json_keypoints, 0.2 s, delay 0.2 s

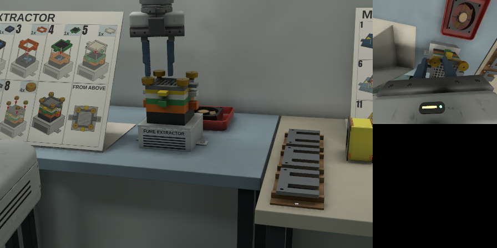R 462 -280 945, 0 -1 -100, 7 -100 1, 36. Base. Camera -553 -398 1141, 95 6 -30, 6 -100 -1
{"arm": {"points": [461.7, -279.6, 1065.2, 459.9, -252.3, 945.0, 464.0, -308.6, 945.4]}, "base": [0.0, 0.0, 0.000]}

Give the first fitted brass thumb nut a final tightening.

{"arm": {"points": [461.5, -279.3, 1064.9, 460.8, -270.0, 944.8, 462.4, -290.4, 945.0]}, "base": [0.2, 0.0, 0.000]}
